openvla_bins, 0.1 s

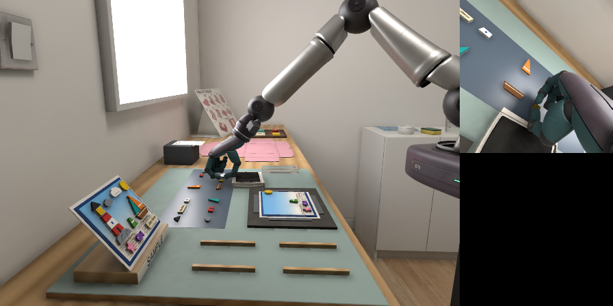R -21 80 943, 2 98 22, -100 1 2, 1, tips 17 35 106, 19 59 108, 6 43 74, -10 41 66, -21 39 60. Base. Camera 1123, -2 -98 -22

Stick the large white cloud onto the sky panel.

131 128 128 128 128 128 3 128 128 128 128 128 128 128 128 128 128 128 128 128 128 128 128 128 128
